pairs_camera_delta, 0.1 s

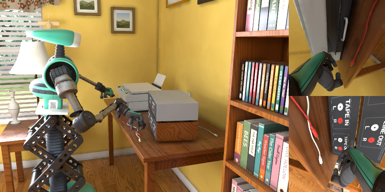R -31 215 1549, 25 81 -53, 93 -5 36, 10, tips 18 28 106, 18 64 107, 6 44 74, -10 41 66, -21 39 60. L -347 13 2435, -20 48 85, -96 7 -26, 10, tips 18 -28 106, 18 -64 107, 6 -43 74, -10 -40 66, -21 -39 60. Base. Camera 1380, 0 -98 -22

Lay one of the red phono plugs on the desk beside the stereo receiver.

R: position x=+1 y=+8 z=+2 rotation rx=-1.0 ry=+7.5 rz=+0.7 grip=-6 thumb thumb_x=+0 thumb_y=+1 thumb_z=+0 index index_x=+0 index_y=+0 index_z=+1 middle middle_x=+0 middle_y=+0 middle_z=+1 ring ring_x=+0 ring_y=-1 ring_z=+0 little little_x=-1 little_y=+0 little_z=+0 | L: position x=+8 y=+16 z=+6 rotation rx=+0.4 ry=-0.7 rz=-0.4 grip=-5 thumb thumb_x=+0 thumb_y=-1 thumb_z=+0 index index_x=+0 index_y=-1 index_z=+0 middle middle_x=+0 middle_y=-1 middle_z=+0 ring ring_x=-1 ring_y=+0 ring_z=+0 little little_x=-1 little_y=+0 little_z=+0 | base forward=+0 left=+0 turn_left=+0.0
